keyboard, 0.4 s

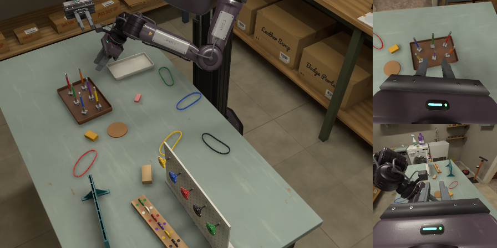R -376 860 1304, 41 26 -88, -91 0 -42, 23. L -357 1017 1276, -61 77 -19, -30 0 95, 34. Base. Camera 1191, -1 73 68, 100 1 0

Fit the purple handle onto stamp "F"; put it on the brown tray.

esc
